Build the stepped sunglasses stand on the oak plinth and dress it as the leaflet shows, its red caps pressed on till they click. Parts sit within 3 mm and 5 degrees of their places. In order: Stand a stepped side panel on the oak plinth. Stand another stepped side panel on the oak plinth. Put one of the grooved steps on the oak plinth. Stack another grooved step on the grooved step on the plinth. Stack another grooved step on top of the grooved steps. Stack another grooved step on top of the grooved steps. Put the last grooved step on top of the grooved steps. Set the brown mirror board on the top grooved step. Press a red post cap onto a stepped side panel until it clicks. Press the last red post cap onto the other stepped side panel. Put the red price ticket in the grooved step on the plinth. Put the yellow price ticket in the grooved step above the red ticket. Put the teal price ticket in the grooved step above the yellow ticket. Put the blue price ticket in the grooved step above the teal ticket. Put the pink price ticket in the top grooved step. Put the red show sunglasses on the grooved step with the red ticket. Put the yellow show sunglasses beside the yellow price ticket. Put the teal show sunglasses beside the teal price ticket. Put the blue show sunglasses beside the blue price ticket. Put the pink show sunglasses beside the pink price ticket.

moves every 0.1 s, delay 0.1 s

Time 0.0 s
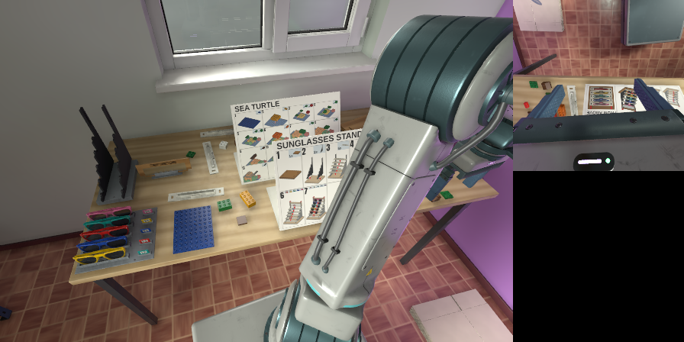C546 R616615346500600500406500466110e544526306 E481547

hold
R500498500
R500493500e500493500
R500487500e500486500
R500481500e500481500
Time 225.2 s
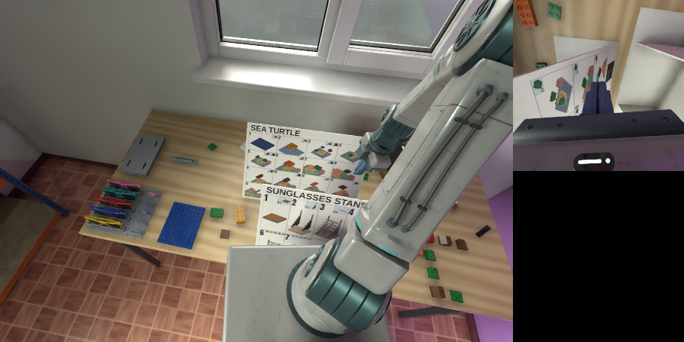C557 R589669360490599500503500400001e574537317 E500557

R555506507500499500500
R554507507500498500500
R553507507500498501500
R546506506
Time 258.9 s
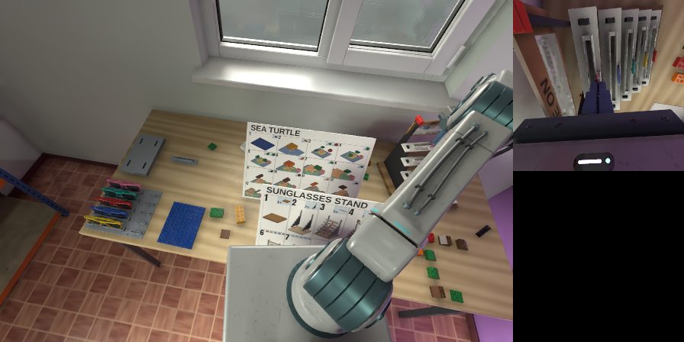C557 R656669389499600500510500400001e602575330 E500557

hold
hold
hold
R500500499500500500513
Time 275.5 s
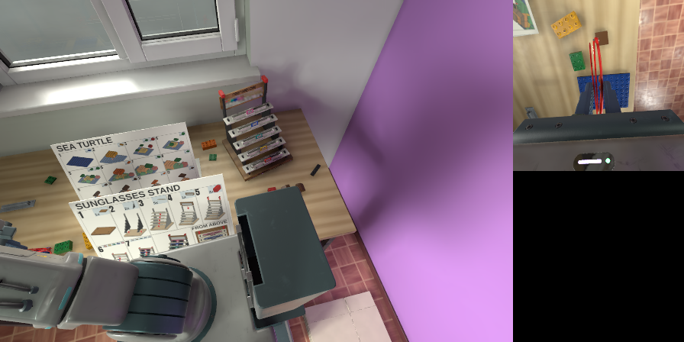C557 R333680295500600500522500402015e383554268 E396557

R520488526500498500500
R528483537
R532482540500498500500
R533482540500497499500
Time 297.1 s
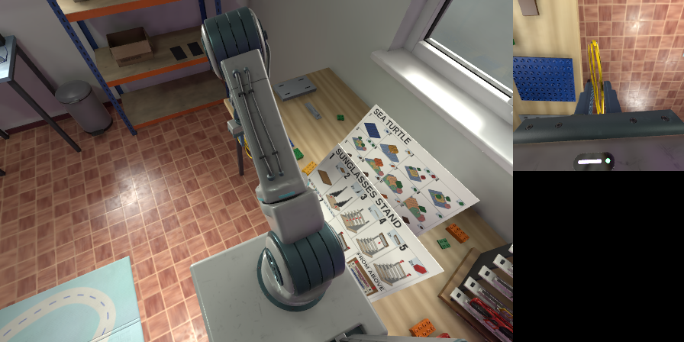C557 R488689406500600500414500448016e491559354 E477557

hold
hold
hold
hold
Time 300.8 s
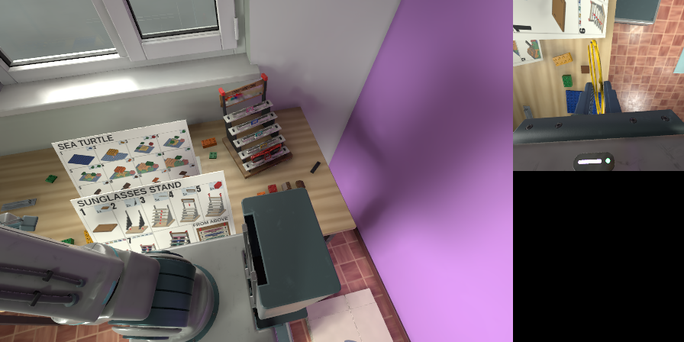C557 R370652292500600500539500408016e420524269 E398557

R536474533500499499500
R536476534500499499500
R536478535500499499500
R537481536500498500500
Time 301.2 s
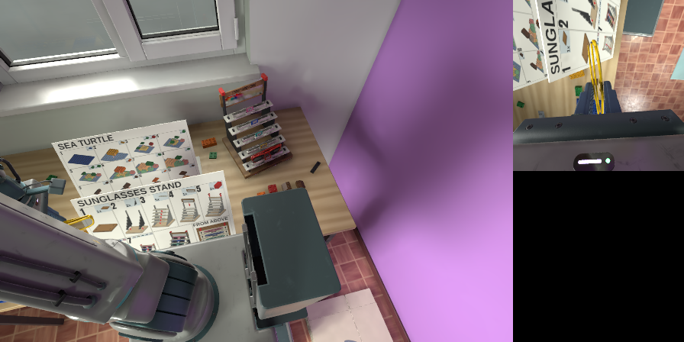C557 R386642307500600500540500408016e435519272 E398557

R537483536
R538486538501499499500
R538489539500499499500
R538493539500499499500
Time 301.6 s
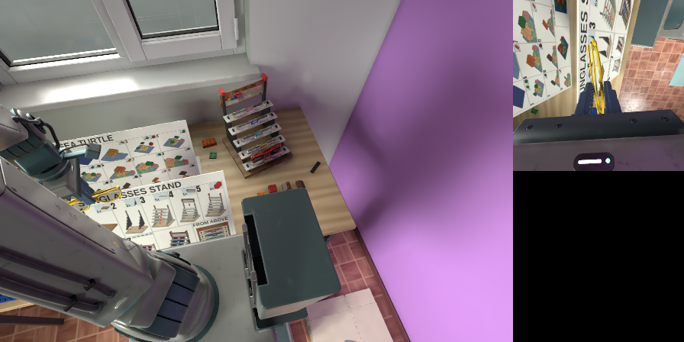C557 R404635326500600499542499409016e444517274 E398557

R539497539
R538500539501499500500
R538503539500498500500
R539506538
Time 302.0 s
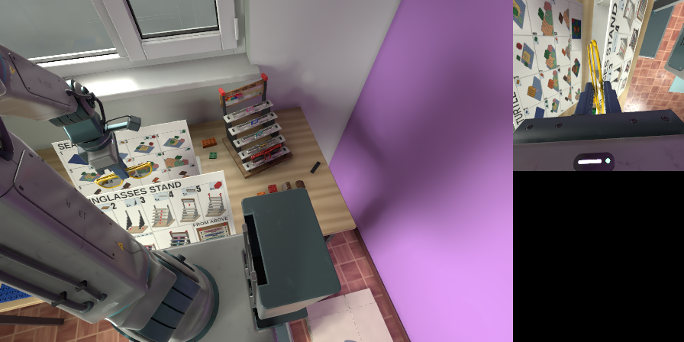C557 R419635341500600499544499410016e443518280 E398557

R539509538500499499500
R540511537501499499500
R540513536501499500500
R540515535501499500500
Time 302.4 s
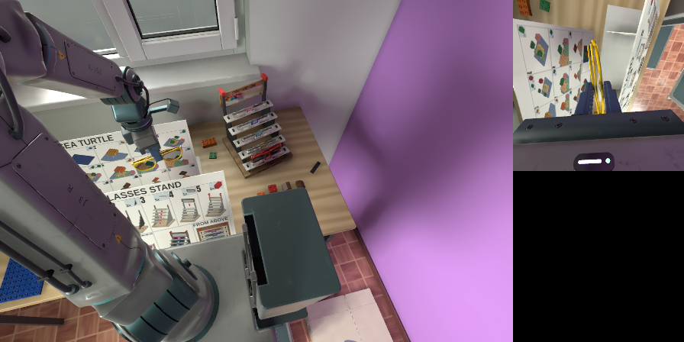C557 R436640357500600499545499411016e439522292 E398557

R540517534
R540519533500498500500e498517538
R540520532
R540521531
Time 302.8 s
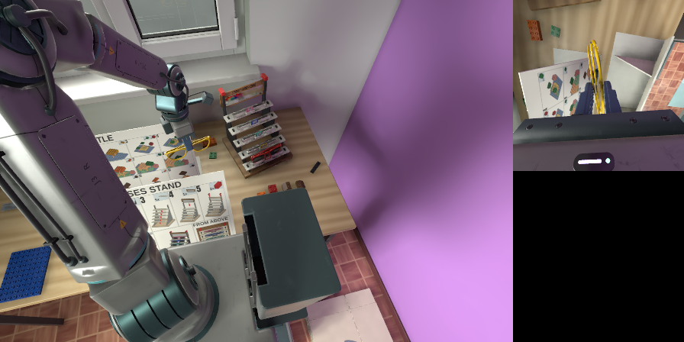C557 R453648371500600499547499412016e439529309 E398557

R540522530501499499500
R540522530501498499500
R539523529
R538522527500499500500
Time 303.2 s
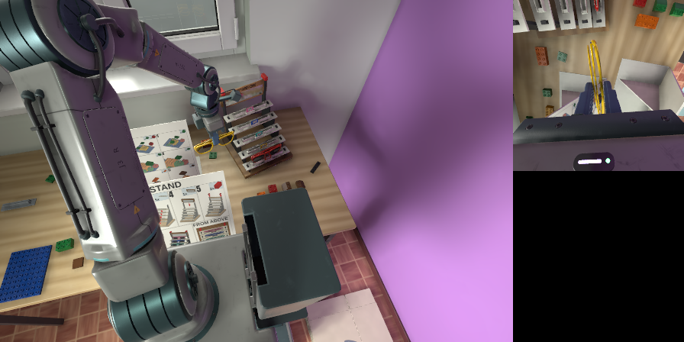C557 R472659386501600499549499413016e445539325 E398557

R535520524
R526516518501499500500
R518512513
R515509511
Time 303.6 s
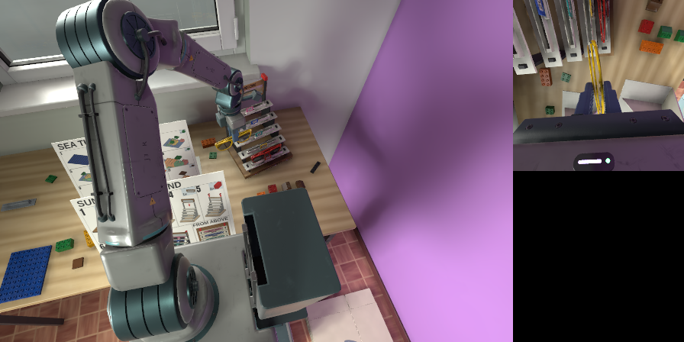C557 R483666393501600499550499413016e452548335 E398557

R514508510
R515509510e506512511
R515509510500499500500
R515510510
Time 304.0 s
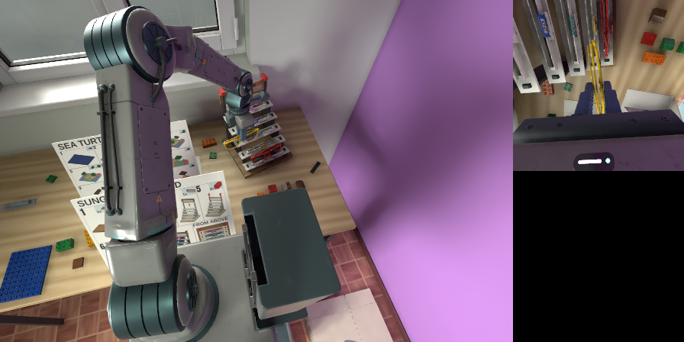C557 R489670398501600499551499414016e456553339 E398557

R515510510
R515509510
R515509510
R515509510501499500500
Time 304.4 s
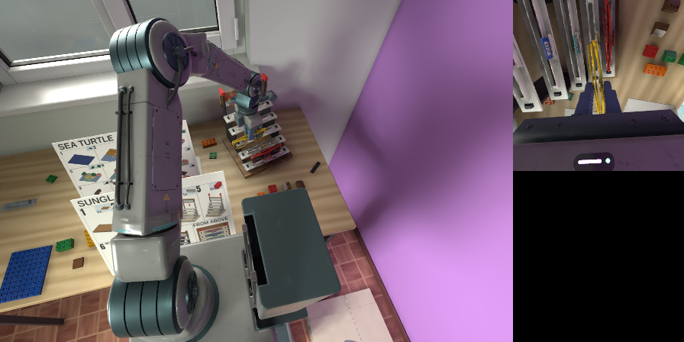C557 R495674402501600499551499414016e460559344 E398557

R515510510
R515510510
R515510510
R515510509
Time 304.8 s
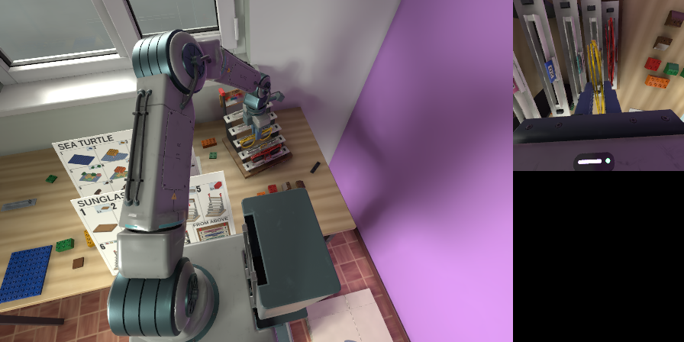C557 R501678406500600499551499414016e465565347 E398557

R514510509
R509513508
R503515507500499499500
R500510503
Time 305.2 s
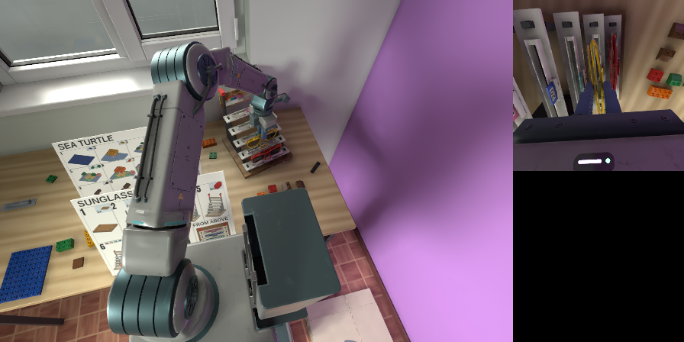C557 R505684410501600499552499415016e469572350 E398557

R500503501
hold
hold
R501503500500502501500
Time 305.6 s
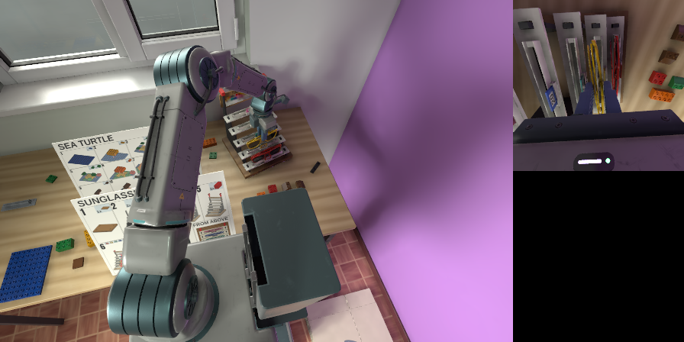C557 R505685410501600499552499415016e469572350 E398557

R502506500500504501500
R502507500
R500507500500501500500
R499507501
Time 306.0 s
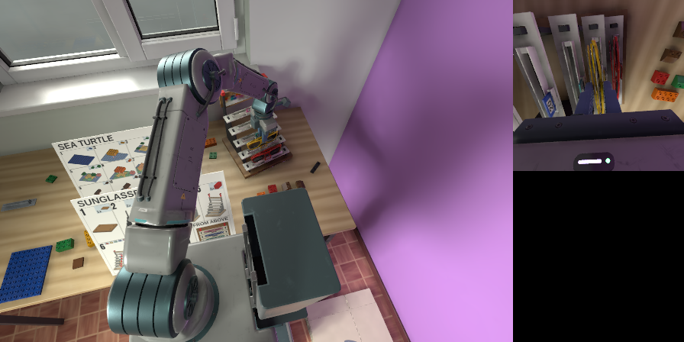C557 R506688410500600499549499413016e470574351 E398557

R499506501
R499504501
R499503501
hold
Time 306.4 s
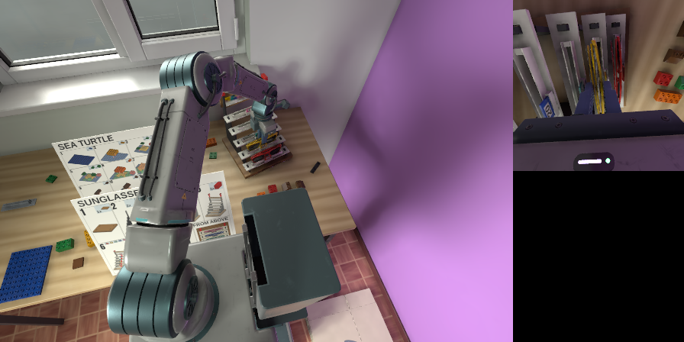C557 R505690411500600499549499413016e470576352 E398557

hold
hold
R500500499500500500503
R500499499
R501496499e497498499
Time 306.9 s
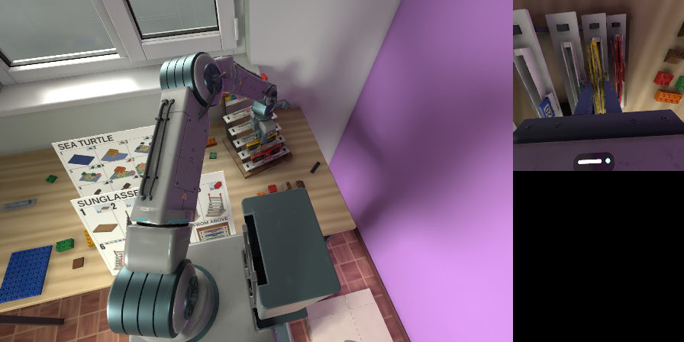C557 R505690410500600499549499413019e470576352 E398557

R501492499
R500488499
R500485500
R500490500
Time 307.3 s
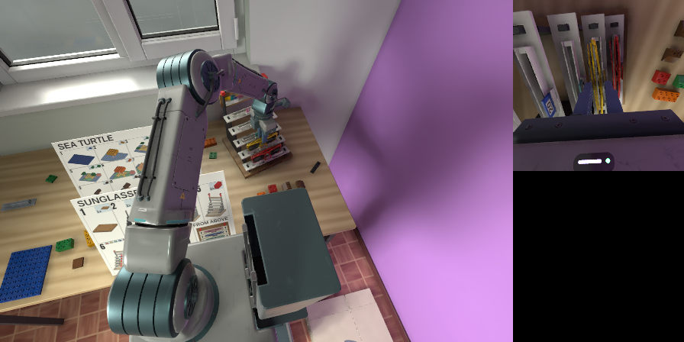C557 R506686410500600499549499413019e469573351 E398557

R500496500
hold
hold
R496488489500500500503
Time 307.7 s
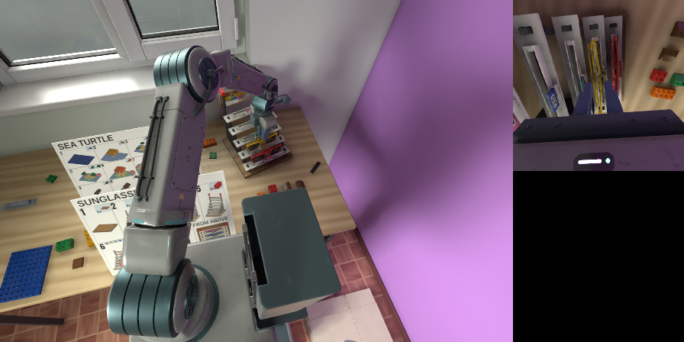C557 R506684410500600499549499413019e469573350 E398557

R493477478501500500509
R490469471
R490467469
R490466469
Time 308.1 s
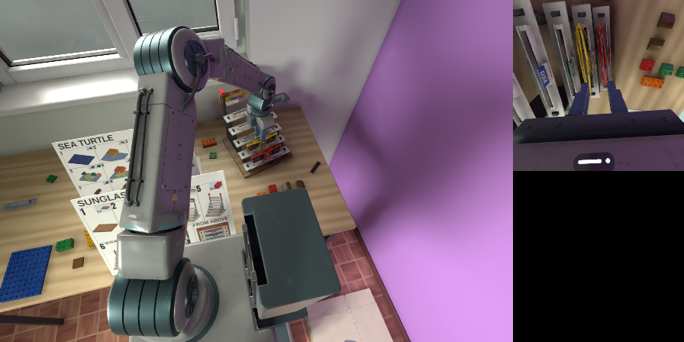C557 R502672399500600500549500413028e465557342 E398557

R490468469
R492474474500500501500e490474478
R495481482500500501503e492482484
R497490491e497491492
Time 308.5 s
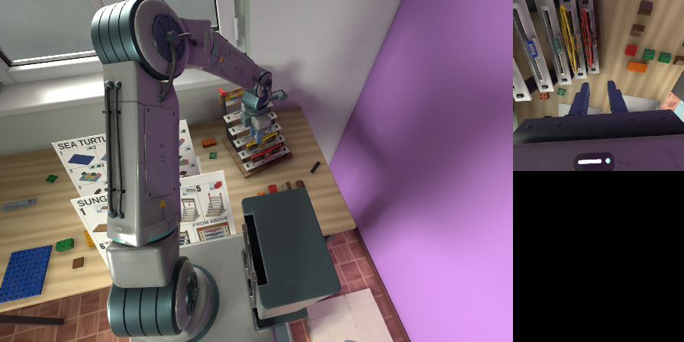C557 R499661388500600501549501413031e461545332 E398557

R499496497499500500500
hold
hold
hold
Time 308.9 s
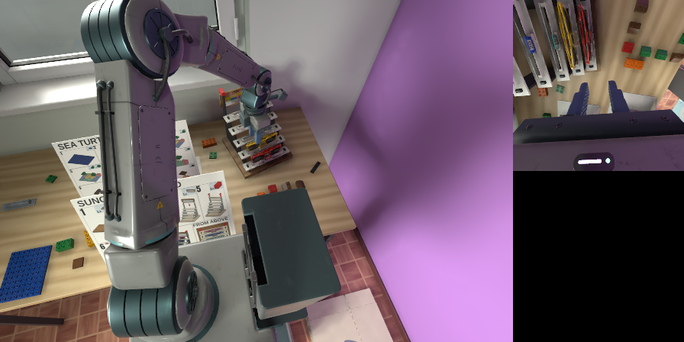C557 R498660388500600500549500413031e461544332 E398557

hold
B503500500
B512500500
B524500500
B537500500
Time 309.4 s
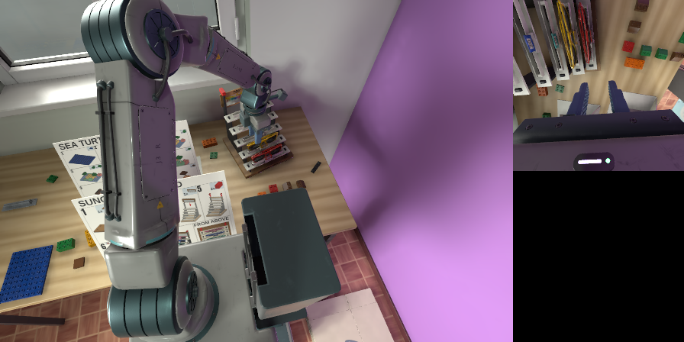C557 R498660387499600500549500413031e458544331 E398557

B548500500
B556500500
B561500500
B564500499
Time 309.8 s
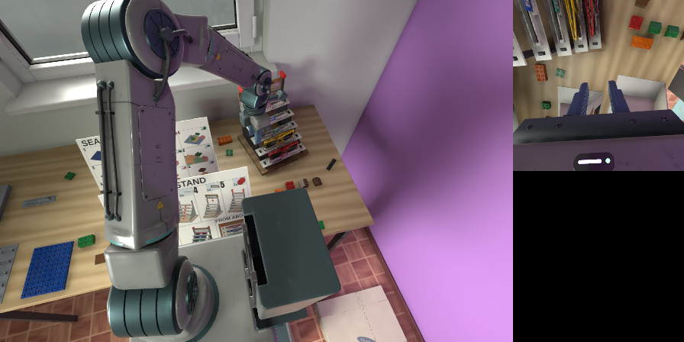C557 R498660388500600500549500413031e457544331 E398557

B564500499
B561500500
B556500500
B548500500
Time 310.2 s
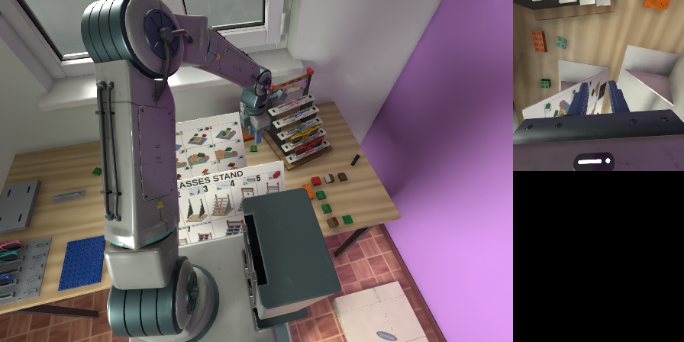C557 R499660388500600500549500413031e458544331 E398557

B537500500
B525500500
B512500500
hold
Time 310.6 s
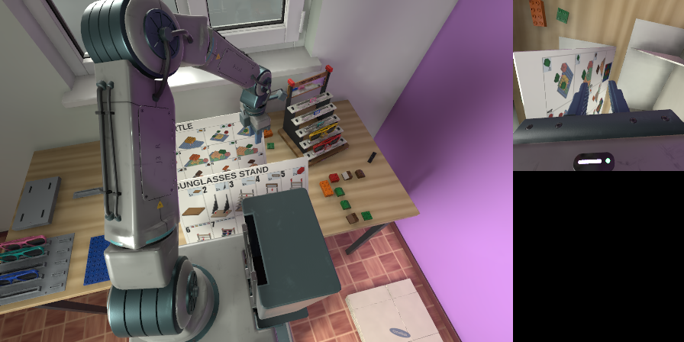C557 R499660388500600500549500413031e461544332 E398557

hold
hold
hold
hold
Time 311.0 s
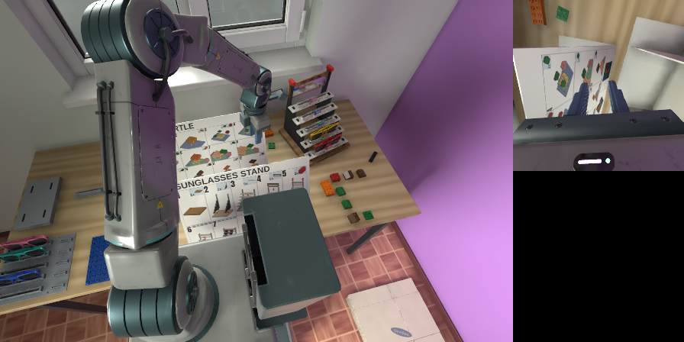C557 R499660388500600500549500413031e461544332 E398557

hold
E504500
E520500
E547500
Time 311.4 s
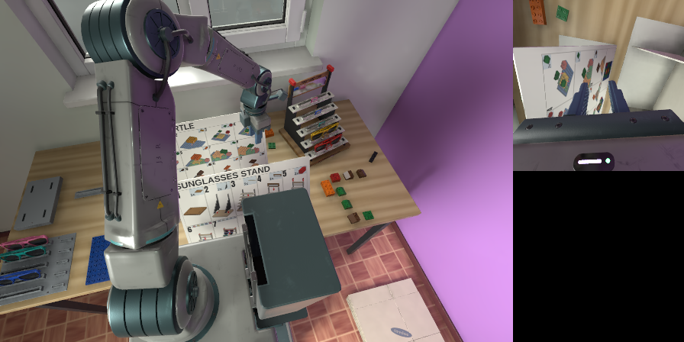C557 R502660388500600500547500412031e463544333 E400557

E580500
E611500
E635500
E649500
